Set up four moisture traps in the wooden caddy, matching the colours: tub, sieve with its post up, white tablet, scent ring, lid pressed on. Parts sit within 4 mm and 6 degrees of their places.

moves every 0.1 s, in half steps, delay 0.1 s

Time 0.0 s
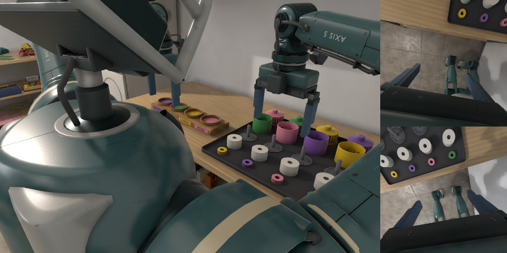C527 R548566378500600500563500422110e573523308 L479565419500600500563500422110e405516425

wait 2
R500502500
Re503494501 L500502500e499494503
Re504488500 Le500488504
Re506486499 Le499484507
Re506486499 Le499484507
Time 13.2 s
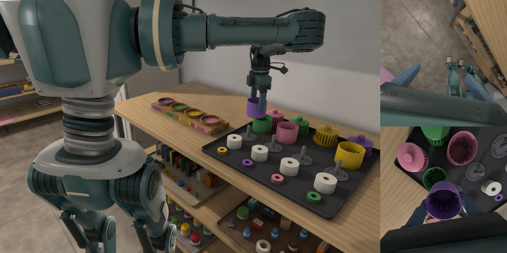C527 R559596482501600501513501401074e566520407 L372565494500600500599500484110e310488458

R410500569
R410502569
R409502570
R409502570e473496596 Le502500499
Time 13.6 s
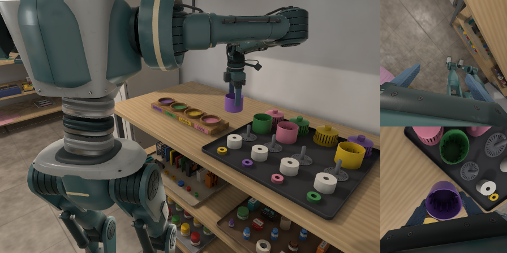C527 R539597497500600500513500401074e564519426 L372565494500600500599500484110e310488458

R409500570e466494594
R411500571e459498593
R409500572e453502589
R409500570e446504586
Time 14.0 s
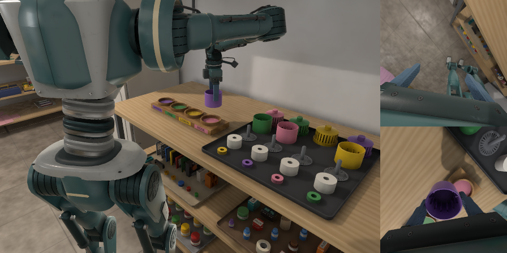C527 R519597512500600500513500401074e557519447 L372565494500600500599500484110e310488458

R410500569e440504582
R410502569
R409502570
R410502569
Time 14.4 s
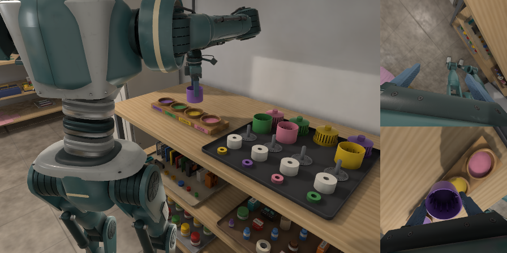C527 R499597526500600500513500401074e543520466 L372564494500600500599500484110e310488457

R409502570
R409504570
R415506565
R431510551
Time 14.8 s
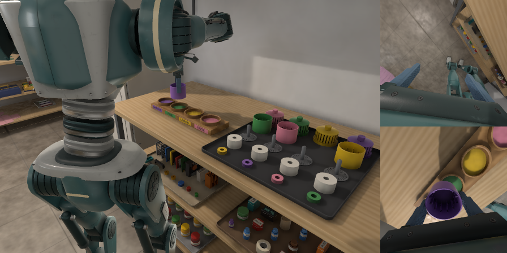C527 R479598541500600500513500401074e524524480 L372565494500600500599500484110e310488457

R454514534
R478510519
hold
hold
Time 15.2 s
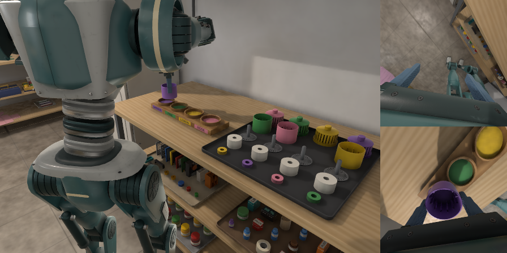C527 R471600548500600500513500401074e509527485 L372565494500600500599500484110e310488457

hold
hold
R484506514
R469516525
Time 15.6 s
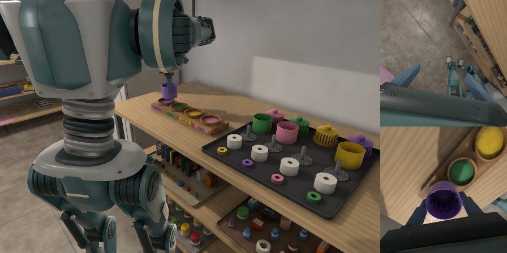C527 R471600548500600501513501401074e509527485 L372565494500600500599500484110e310488457

R470530520
R483538512502500499500
R495540504
R499536503
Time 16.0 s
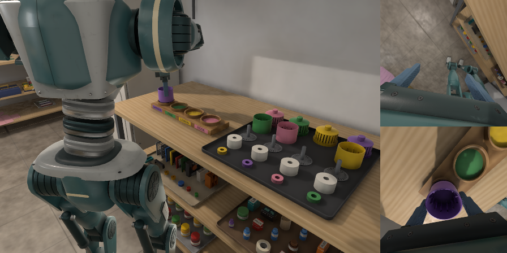C527 R465607552500600501513501401074e499532487 L372565494500600500599500484110e310488457

R500522500
hold
hold
hold
R500500500
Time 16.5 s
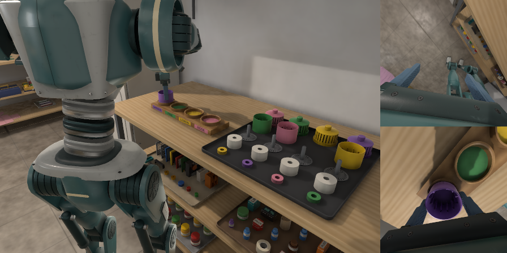C527 R465610552500600501513501401074e497535486 L372565494500600500599500484110e310488457

hold
hold
hold
R500500500500500500510
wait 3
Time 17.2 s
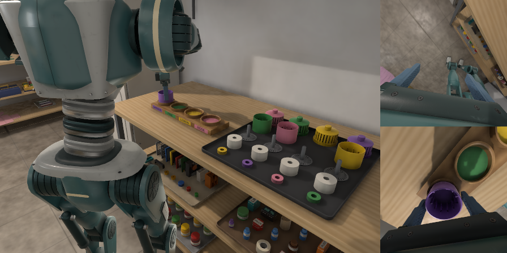C527 R465610552500600501513501401084e497534486 L372565494500600500599500484110e310488457

R500494500500500500510
R500476500
R507454497
R523434487
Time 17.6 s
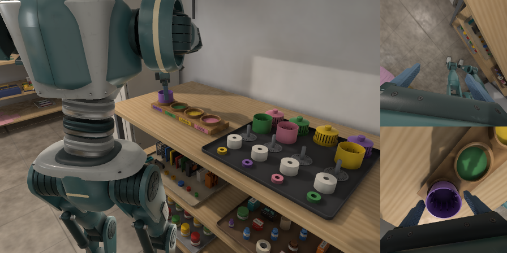C527 R465608552500600501513501401094e498533486 L372565494500600500599500484110e310488457

R543434474
R567456459
R584482447
R590500442
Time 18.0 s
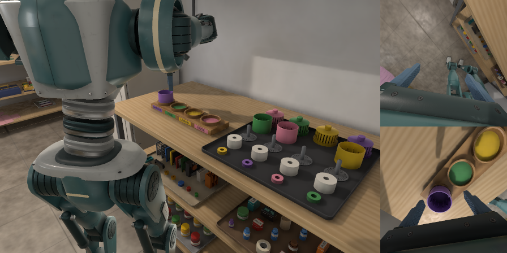C527 R474596546500600501513501401094e514525484 L372565494500600500599500484110e310488457

R590504442
R588508443
R590510442
R588510443
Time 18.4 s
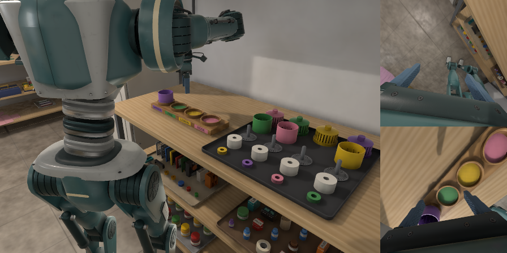C527 R494596534500600501513501401094e535522473 L372565494500600500599500484110e310488457

R590508442
R590506442e558492434
R591508444e554492430
R591508444e549496428
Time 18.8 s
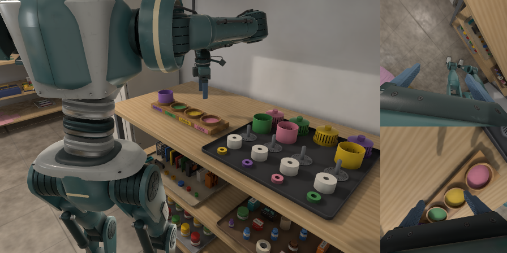C527 R513598522500600501513501401094e549521458 L372564494500600500599500484110e310488457

R590510442e543502426
R590508442e538498428
R590510442
R590508442
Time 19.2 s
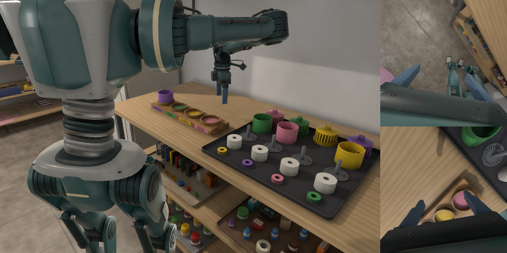C527 R533600510500600501513501401094e559521443 L372565494500600500599500484110e310488457

R590508442
R590508442
R588508443
R586510443
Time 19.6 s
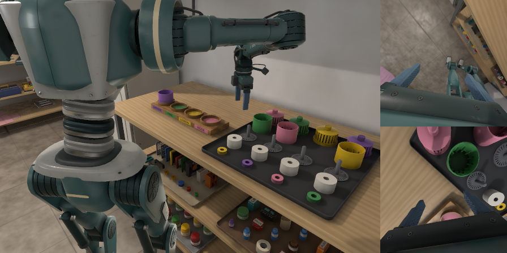C527 R553602498500600502513501401094e564522427 L372564494500600500599500484110e310489457

R578514449
R558518463500502500500
R538516476
R517508488
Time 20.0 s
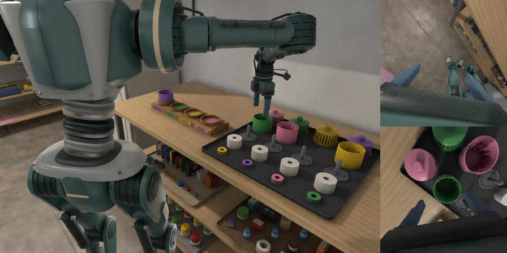C527 R569605487500600502513502401094e566522416 L372565494500600500599500484110e310489457

hold
hold
hold
hold
R496522502
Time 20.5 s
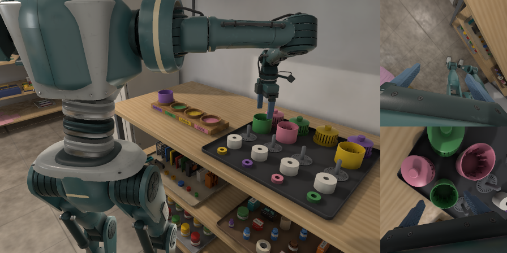C527 R571606486500600501512501401094e566523415 L372565494500600500599500484110e310489457

R494544501498500501500
R495552498
R497548499498498501500e497504523
R500528500
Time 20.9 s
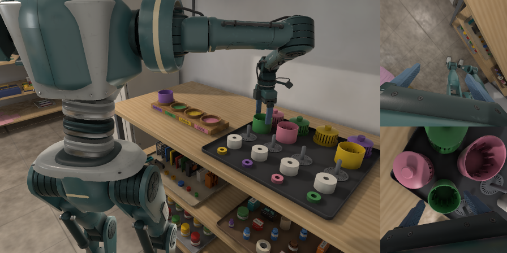C527 R570613486500600500512500401094e565524418 L372565494500600500599500484110e310489457

R501510502
hold
R499500498502500499477
hold
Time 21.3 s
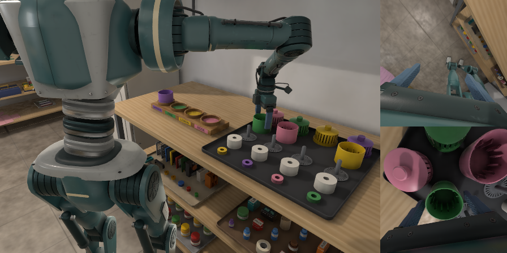C527 R570617486500600500513500401094e565524421 L372565494500600500599500484110e310488457

R502500499500500500500
hold
hold
R500500500500500500495
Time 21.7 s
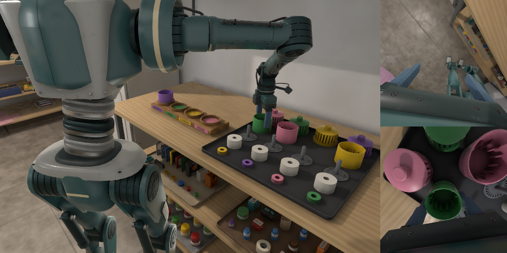C527 R570617486500600500513500401075e565524420 L372565494500600500599500484110e310488457

R498496501
R495480502
R488464508
R462458522
R432460535
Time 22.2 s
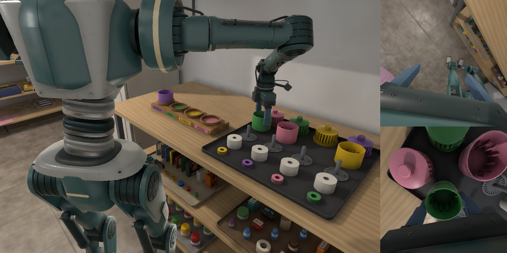C527 R569613486500600501513501401074e565523419 L372565494500600500599500484110e310488457

R417468544
R411478547
R407482551
R408484548e486492561
